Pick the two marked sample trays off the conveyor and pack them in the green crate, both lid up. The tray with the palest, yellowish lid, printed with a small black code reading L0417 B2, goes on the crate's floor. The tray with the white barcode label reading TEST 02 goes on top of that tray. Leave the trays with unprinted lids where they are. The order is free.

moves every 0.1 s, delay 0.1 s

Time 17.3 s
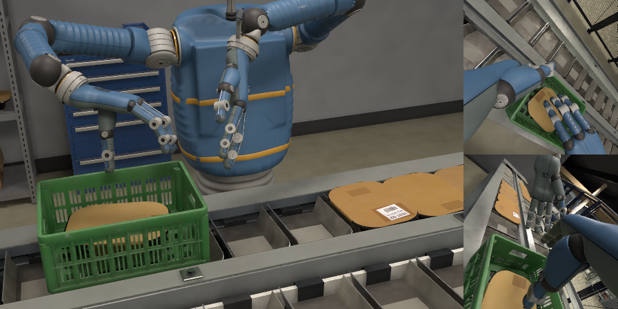C523 R437648590530592476594467493150t526487698i537662700m507663700r478664694e344589701 L471626600412539473452425545060t613361638i556287671m510262669r462275662e590569714

R557497538503503499500 L547501505502516491500
R557497538503503499500e506489497 L545503506502516491500
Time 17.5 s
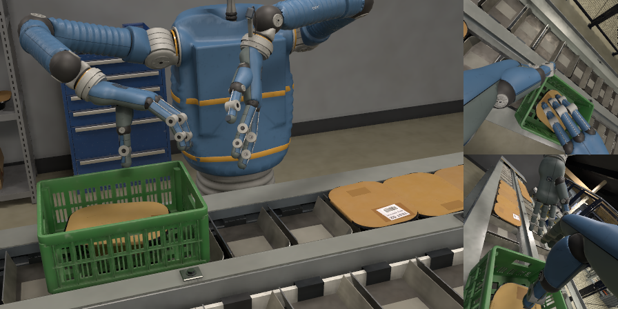C523 R447648596529593477594468489150t526487698i537662700m507663700r478664694e343587703 L480627602412544481452426548060t613361638i556287671m510262669r462275662e596572714

R557498538503503499500 L544503507501515491500
R557498537503503500500 L543502508501515492500e509518495
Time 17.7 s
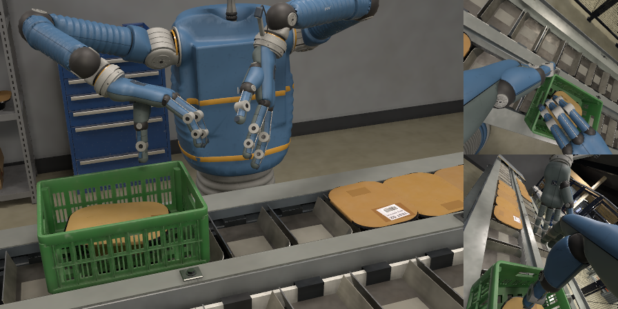C523 R457649603528594478594469486150t526487698i537662700m507663700r478664694e344584703 L488628603414550490453428552060t613361638i556287671m510262669r462275662e601574714

R557499536503503500500 L542502508501515492500e508517497
R558499535503503500500 L542503509501515492500e506516496
